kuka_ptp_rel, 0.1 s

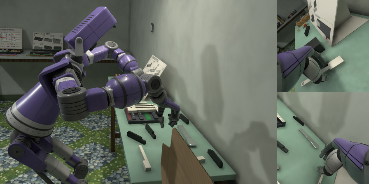R joints 146 85 -106 111 -93 61 -167, 499 -365 974, 0 -1 -100, 97 25 0, 27, tips 15 26 124, 24 68 125, 6 68 126, -10 40 66. L joints 139 44 -124 110 81 -89 152, 483 248 844, -1 -16 -99, -4 -99 16, 26, tips 15 -27 124, 24 -67 126, 6 -67 125, -10 -40 66. Torso joints 353. Base. Camera 192 -1229 1415, 19 93 -32, 98 -18 5

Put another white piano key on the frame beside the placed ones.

R: GRIP(26.6)
L: PTP_REL {A1 -0.11, A2 -0.03, A3 -0.01, A4 -0.07, A5 -0.08, A6 0.07, A7 0.01}
L: GRIP(25.6)
